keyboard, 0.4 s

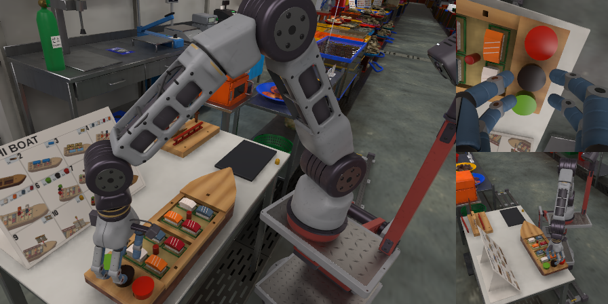R -177 562 426, 1 100 0, -21 0 -98, 44, tips 18 -30 146, 18 30 146, -18 29 146, -18 -29 146. Base. Camera 1507, 5 52 85, 100 -10 0

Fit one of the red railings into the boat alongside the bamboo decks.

> r10
